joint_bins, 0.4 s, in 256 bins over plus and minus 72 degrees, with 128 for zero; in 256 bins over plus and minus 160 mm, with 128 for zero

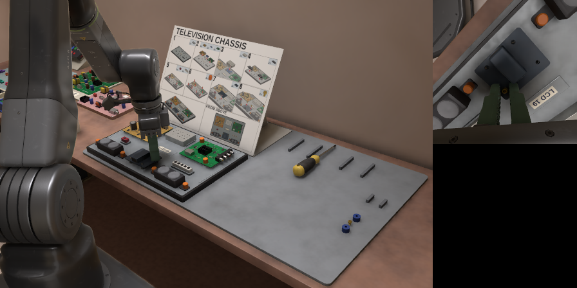R joints -36 42 99 0 39 -105, 450 207 749, -1 0 -100, 63 78 -1, 11. Torso joints 351. Base. Camera -167 -620 1355, 61 61 -50, 68 -73 -7

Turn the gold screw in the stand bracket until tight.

128 128 128 128 127 130 0 128 128 128 128
